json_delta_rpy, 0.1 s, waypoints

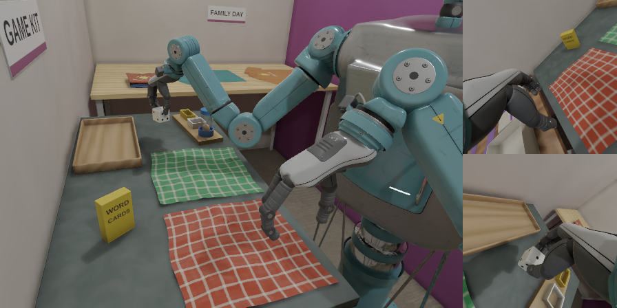R 409 -608 111, 0 0 -100, 22 -98 0, 36, tips 15 20 124, 22 70 125, 5 71 125. L 475 45 158, 1 2 -100, -97 26 0, 70, tips 15 -5 125, 21 -89 126, 4 -89 125. Base. Camera 749 239 425, -54 -71 -46, -82 58 7

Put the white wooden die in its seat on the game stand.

{"right": {"position": {"x": -36.6, "y": -2.8, "z": 4.0}, "rotation": {"roll": -0.3, "pitch": 0.0, "yaw": 17.8}, "grip": 0.22, "thumb": {"thumb_x": 1.6, "thumb_y": 17.0, "thumb_z": -3.7}, "index": {"index_x": -0.5, "index_y": -10.8, "index_z": -2.8}, "middle": {"middle_x": -0.3, "middle_y": -6.2, "middle_z": -1.9}}, "left": {"position": {"x": 0.1, "y": 0.1, "z": 0.6}, "grip": 0.73, "thumb": {"thumb_x": 0.0, "thumb_y": 0.3, "thumb_z": 0.0}, "index": {"index_x": -0.1, "index_y": 0.5, "index_z": 0.3}, "middle": {"middle_x": 0.0, "middle_y": -0.2, "middle_z": 0.0}}}
